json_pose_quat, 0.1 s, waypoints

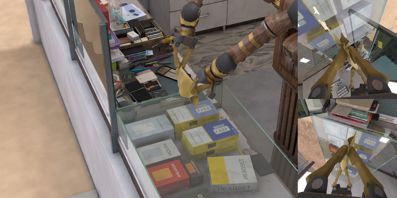R 552 -168 279, 34 28 -90, -94 11 -32, 2. L 557 -13 261, 33 -50 -80, 92 1 38, 2. Camera 1174 1350 1365, -24 -76 -61, -94 34 -5
{"right": {"position": [0.552, -0.168, 0.279], "rotation": [0.224, -0.667, 0.711, -0.016], "gripper": 0.002}, "left": {"position": [0.557, -0.013, 0.261], "rotation": [0.315, 0.703, 0.636, -0.048], "gripper": 0.002}}

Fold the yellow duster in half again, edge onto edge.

{"right": {"position": [0.559, -0.174, 0.255], "rotation": [0.293, -0.704, 0.647, -0.008], "gripper": 0.000}, "left": {"position": [0.559, -0.016, 0.254], "rotation": [0.284, 0.707, 0.647, 0.019], "gripper": 0.000}}
